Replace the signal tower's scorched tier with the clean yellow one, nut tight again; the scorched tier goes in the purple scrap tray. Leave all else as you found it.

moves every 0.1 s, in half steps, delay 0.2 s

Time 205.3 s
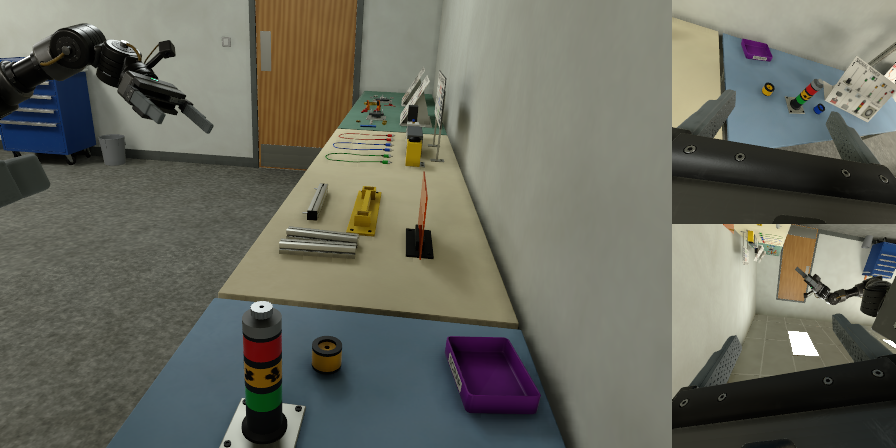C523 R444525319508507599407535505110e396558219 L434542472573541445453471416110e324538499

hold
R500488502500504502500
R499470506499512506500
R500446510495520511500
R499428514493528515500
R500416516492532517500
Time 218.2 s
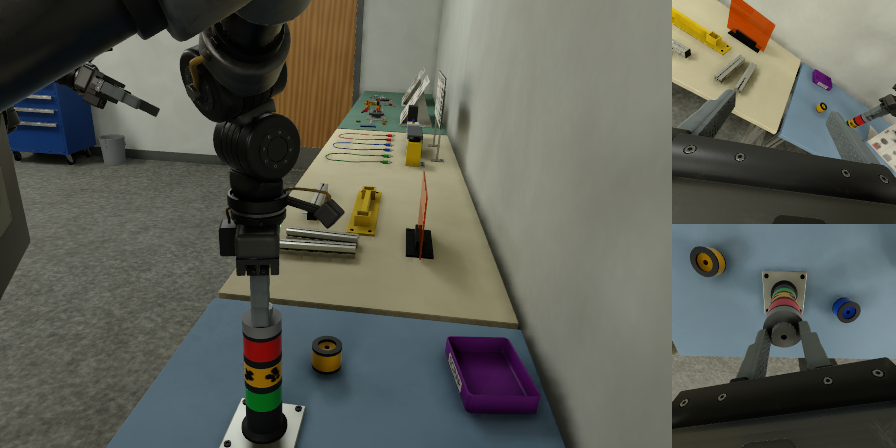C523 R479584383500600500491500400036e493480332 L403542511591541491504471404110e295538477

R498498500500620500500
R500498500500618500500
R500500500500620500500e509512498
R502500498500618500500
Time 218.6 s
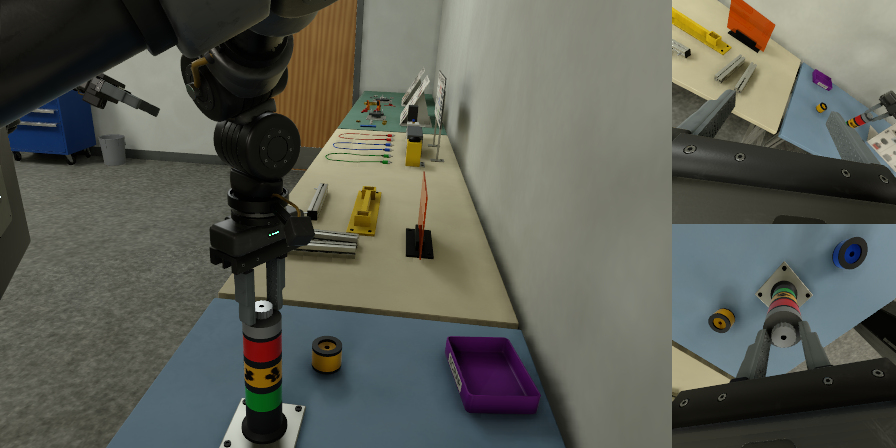C523 R479584383500600500422500437036e494483331 L403542511591541491504471404110e295538477

R500500498500620500500
R500500500500620500500
R498500500500620500500e506512499
R500500500500620500500
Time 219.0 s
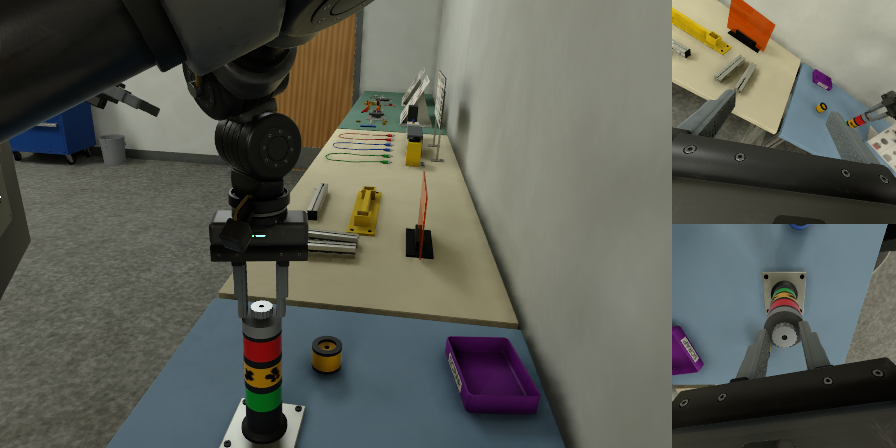C523 R479584383500600500401500512036e496486331 L403542511591541491504471404110e295538477

R500500500500620500500
R500500500500618500500
R500500500500620500500e504510499
R500500498500620500500
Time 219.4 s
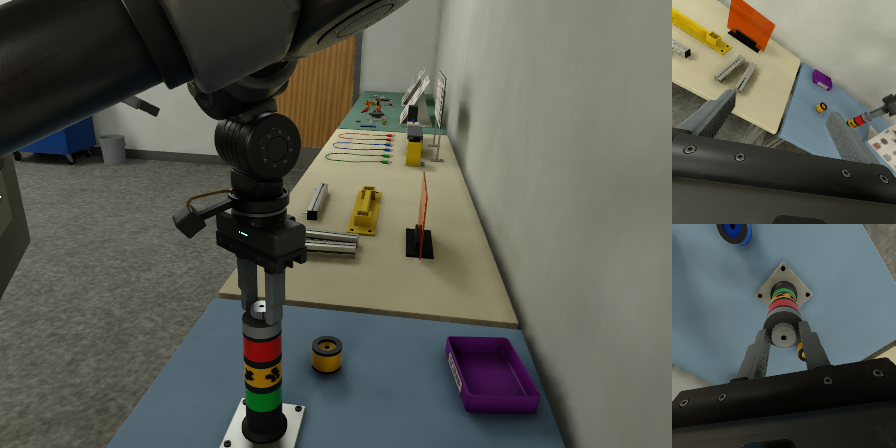C523 R479584383500600500439500579036e498489330 L403542511591541491504471404110e295538477

R500500500500620500500
R500500500500618500500
R500500498500620500500
R500500498500618500500e504510499
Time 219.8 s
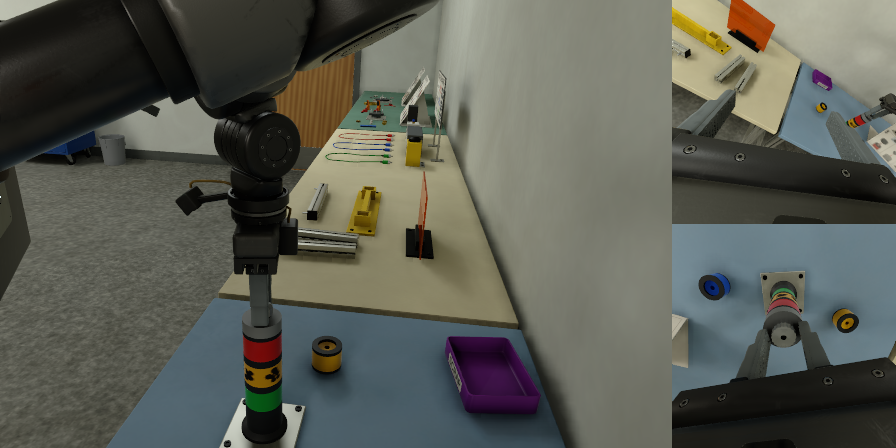C523 R479584383500600500516500599036e499491330 L403542511591541491504471404110e295538477

R498500500500620500500
R498500500500620500500e497496503
R500500500500618502500e496490501
R500500500500618500500
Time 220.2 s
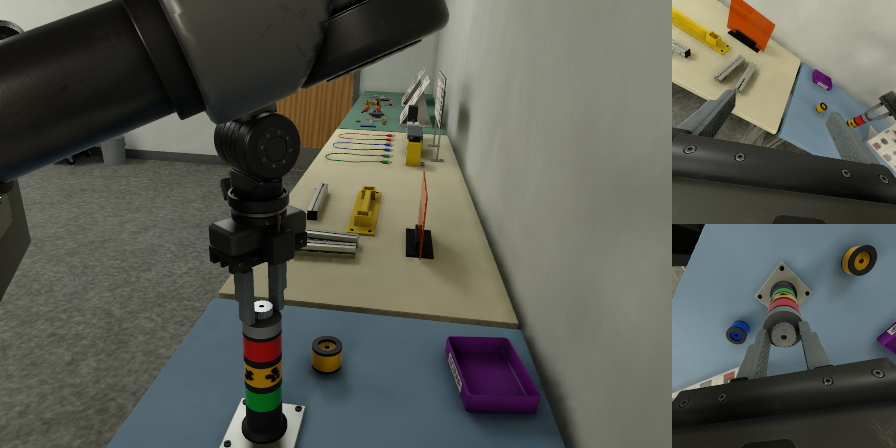C523 R479584383500600500582500557036e500493330 L403542511591541491504471404110e295538477

R500500500500620500500
R500500500500618500500e507512497
R502500498500612500464
R500500498500574500500
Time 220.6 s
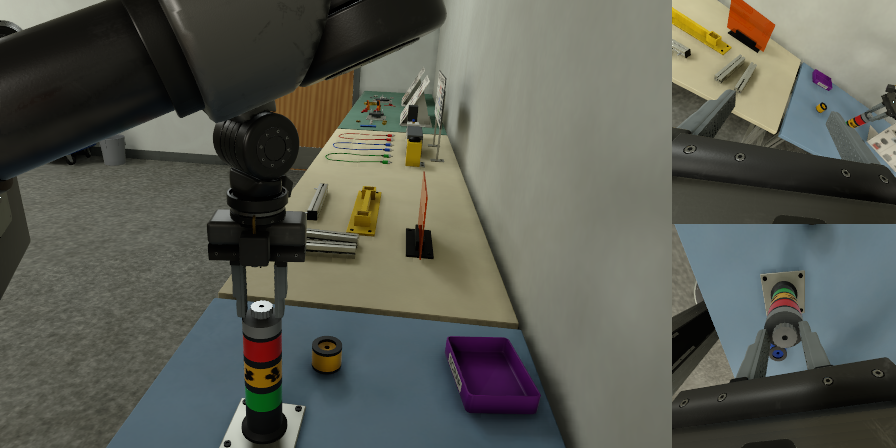C523 R479584383500600500598500481036e500493330 L403542511591541491504471404110e295538477

R498500500500524500500
R500500500500458500500
R500500500500410500500e494486501
R500500500500384500500
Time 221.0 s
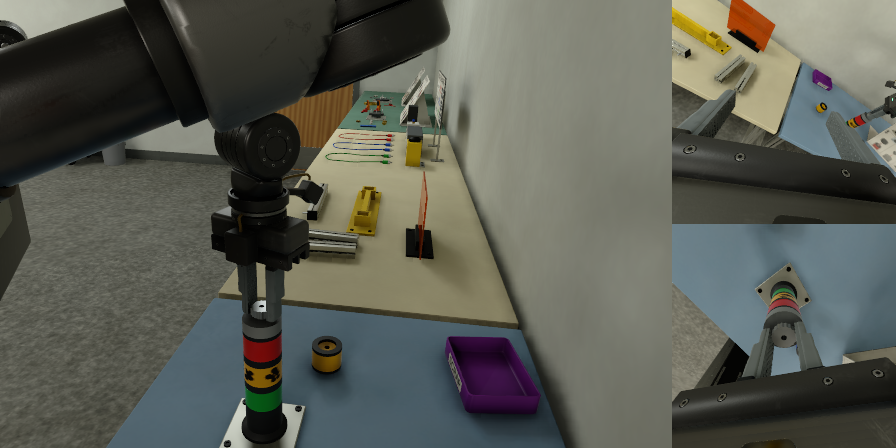C523 R479584383500600500592500460026e501494330 L403542511591541491504471404110e295538477

R500500500500380500500
R500500500500380500500e494484501
R500500500500380500500
R500500500500380500500
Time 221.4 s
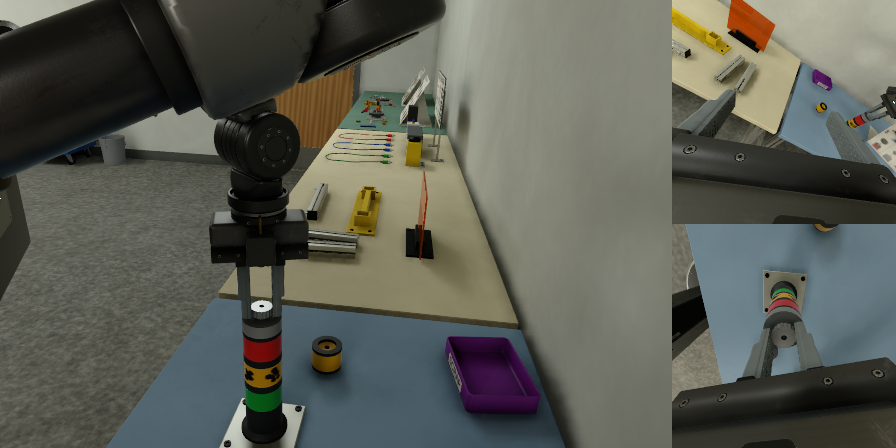C523 R479584383500600500593500536026e499491330 L403542511591541491504471404110e295538477

R500500500500380500500e491484502
R500500500500380500500
R500500500500378500500
R500500500500380500500
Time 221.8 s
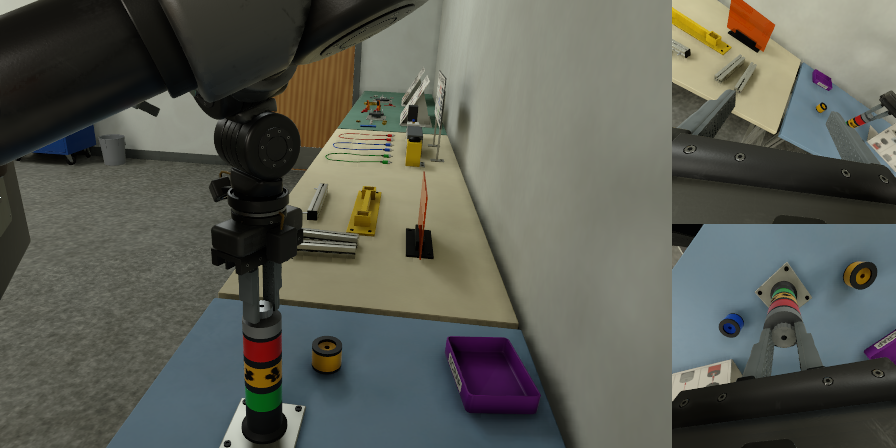C523 R479584383500600500538500593026e498488330 L403542511591541491504471404110e295538477

R500500500500378500500e489482504
R500500500500380500500
R500500500500380500500
R500500500500380500500
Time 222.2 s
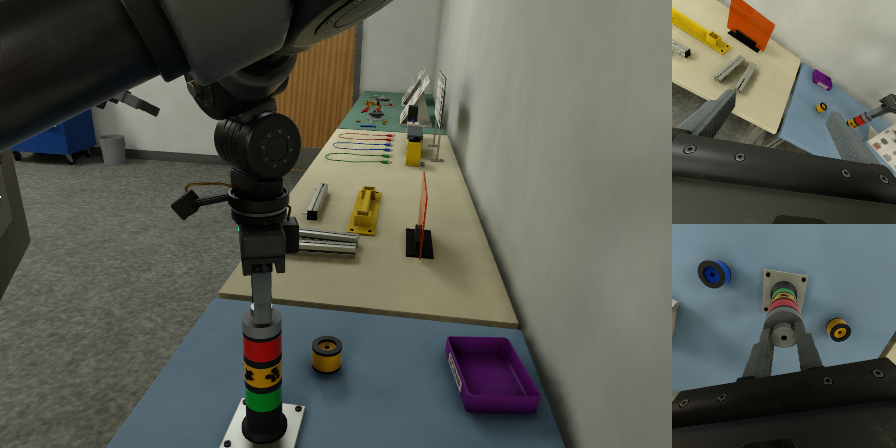C523 R479584383500600500459500591026e496485331 L403542511591541491504471404110e295538477

R500500500500378500500e488484506
R500500500500380500500
R500500500500380500500
R500500500500380500500
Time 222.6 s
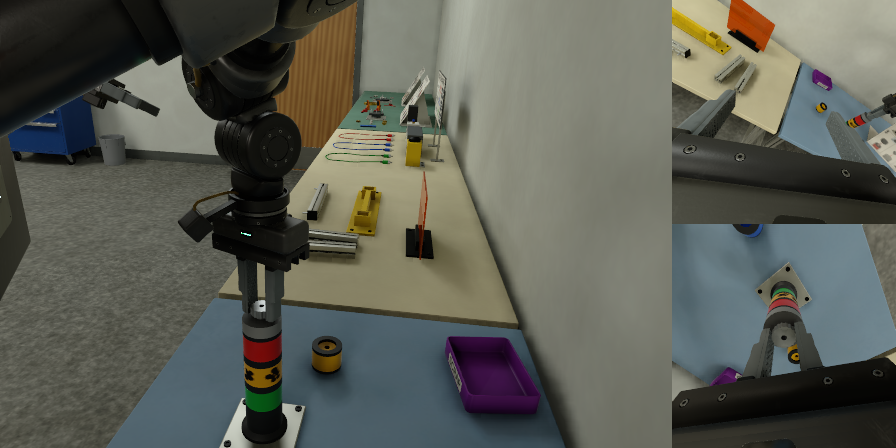C523 R479584383500600500406500533026e494483331 L403542511591541491504471404110e295538477

R500500500500380500500e487482505
R500500500500380500500
R500500500500378500500
R500500500500380500500
